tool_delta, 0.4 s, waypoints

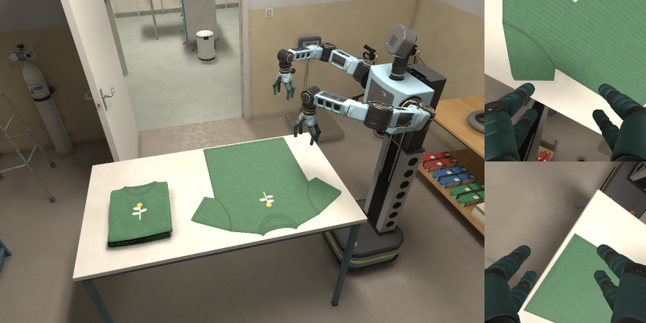R 216 940 1780, 1 100 0, 71 -1 -70, 79, tips 19 -49 133, 19 46 133, -19 46 133, -19 -46 133. L 282 940 1344, 0 100 0, -71 0 70, 77, tips 19 48 133, 19 -45 133, -19 -45 133, -19 44 133. Base. Camera 1215, -1 63 78, 100 2 0

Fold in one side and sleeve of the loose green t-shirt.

R446501546501499462487t500505498i500498497m500498497r500502497 L565445546501500462485t500495498i500502497m500502497r500498497
